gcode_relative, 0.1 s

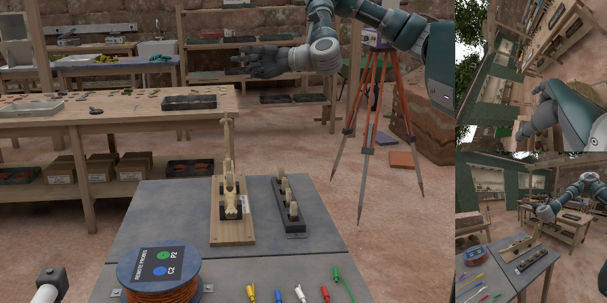R 605 -50 425, 97 19 14, 23 -91 -34, 62, tips 15 -8 124, 15 95 126, 6 43 74, -10 40 66, -21 39 59. Base. Camera 598 1024 558, 4 -94 -35, -100 -3 -4

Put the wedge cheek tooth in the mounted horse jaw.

G91 G1 X-6.0 Y1.7 Z-12.1 A-0.8 B2.2 C-2.8 S46.9
M100 (thumb) 0.0 1.6 0.3
M100 (index) 0.0 -2.5 0.3
